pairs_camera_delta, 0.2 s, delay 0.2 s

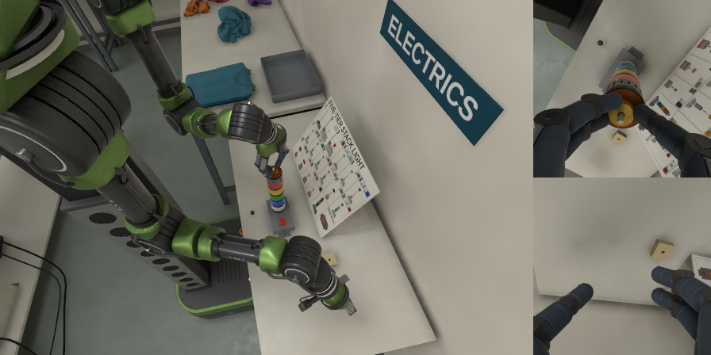R 187 290 721, 35 32 88, -53 -70 47, 56, tips 0 -37 145, 12 37 147, -12 36 147. L 18 -31 824, 5 58 81, 77 -54 34, 16, tips 0 19 145, 12 -8 144, -12 -19 147. Base. Camera 947, -9 -56 -83

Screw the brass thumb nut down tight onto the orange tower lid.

R: position x=+1 y=+2 z=+0 rotation rx=+0.1 ry=-0.1 rz=+0.1 grip=+1 thumb thumb_x=+0 thumb_y=+1 thumb_z=+0 index index_x=+0 index_y=+0 index_z=+0 middle middle_x=+0 middle_y=+0 middle_z=+0 | L: position x=+4 y=+5 z=-1 rotation rx=+1.6 ry=+11.8 rz=+17.2 grip=+2 thumb thumb_x=+0 thumb_y=+2 thumb_z=+0 index index_x=+0 index_y=+1 index_z=+3 middle middle_x=+0 middle_y=-1 middle_z=-1 | base forward=+0 left=+0 turn_left=+0.0
